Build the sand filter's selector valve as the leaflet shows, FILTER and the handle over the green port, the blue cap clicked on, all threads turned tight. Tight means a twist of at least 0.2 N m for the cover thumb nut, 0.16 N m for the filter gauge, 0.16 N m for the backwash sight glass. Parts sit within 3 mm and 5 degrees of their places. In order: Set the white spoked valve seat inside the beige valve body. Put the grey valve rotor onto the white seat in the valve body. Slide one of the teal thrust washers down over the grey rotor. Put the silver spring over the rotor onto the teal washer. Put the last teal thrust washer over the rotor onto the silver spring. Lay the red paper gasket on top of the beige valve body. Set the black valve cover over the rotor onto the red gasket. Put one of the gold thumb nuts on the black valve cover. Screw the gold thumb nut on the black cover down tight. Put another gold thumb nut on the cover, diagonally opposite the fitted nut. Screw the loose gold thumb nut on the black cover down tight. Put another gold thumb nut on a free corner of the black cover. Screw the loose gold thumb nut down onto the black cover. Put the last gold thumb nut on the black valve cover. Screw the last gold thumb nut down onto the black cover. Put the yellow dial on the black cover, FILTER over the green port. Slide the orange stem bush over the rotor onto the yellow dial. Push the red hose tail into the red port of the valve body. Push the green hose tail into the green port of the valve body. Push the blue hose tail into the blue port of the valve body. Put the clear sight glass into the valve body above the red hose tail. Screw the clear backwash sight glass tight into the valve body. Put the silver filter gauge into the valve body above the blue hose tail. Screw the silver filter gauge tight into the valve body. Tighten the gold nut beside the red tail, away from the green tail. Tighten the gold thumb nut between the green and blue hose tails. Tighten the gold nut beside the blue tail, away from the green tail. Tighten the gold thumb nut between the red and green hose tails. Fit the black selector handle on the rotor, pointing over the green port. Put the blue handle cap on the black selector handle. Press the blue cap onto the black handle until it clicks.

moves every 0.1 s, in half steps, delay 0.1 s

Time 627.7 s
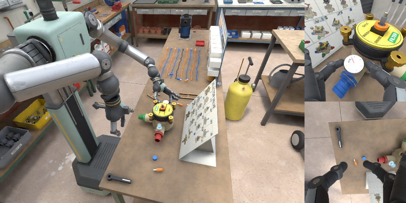C541 R458639373500600500522500598032t500474645i523598633m500524647r477603629e400555331 L512682465536548420409499459043t500530645i523402633m500470647r477402633e433633575

L499500498498492499500t500490497i500505504m500518495r500505504
L501502498501534498500i500506505r500506505
L504504501501572496500t500491498i500506505m500517496r500506505
L505502503501580498500i500506505r500506505
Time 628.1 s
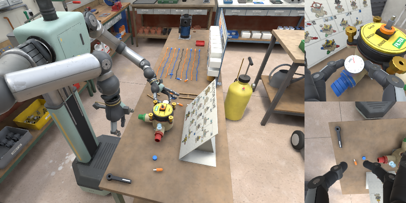C541 R458639373500600500522500598032t500474645i523598633m500524647r477603629e400555331 L512682464539548421411499455036t500526644i523403634m500472646r477403634e432634575

L506502502500570500500i500507505r500507505
L504502501502564501500t500491498i500507504
L502502501502560499500i500504502
L502502501502552499500i500504502r500503502
